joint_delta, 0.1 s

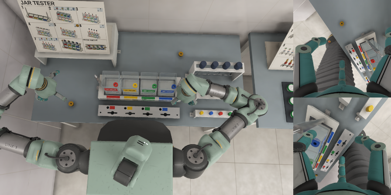R joints 67 54 -71 136 -142 125 36, 347 -228 204, -1 0 -100, -100 0 1, 95, tips 0 -76 146, 39 22 147, -39 22 147. L joints 90 82 -77 130 -125 123 6, 329 391 299, 0 0 -100, 100 0 0, 124, tips 0 106 132, 45 -26 147, -45 -26 147. Torso joints 418. Base. Camera 80 -44 1283, 24 0 -97, 3 -100 0

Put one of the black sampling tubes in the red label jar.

R465608512460529422403477t500516501i490494500m510494500 L500499499498499500499501t500500500i500500500m500500500 B500500500
